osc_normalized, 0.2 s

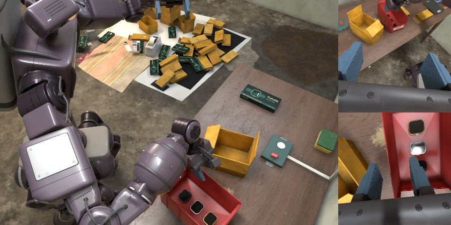R 598 -408 174, 33 -37 -87, -78 -62 -3, 46. L 575 93 448, 0 -92 -39, -100 -2 4, 94. Camera 418 -800 983, 10 62 -77, 99 -16 0

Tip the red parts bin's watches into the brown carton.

[0.052, 0.008, -0.032, -0.002, 0.027, -0.031, 0.03, 0.000, 0.001, 0.000, 0.000, 0.000, 0.000, -1.00]
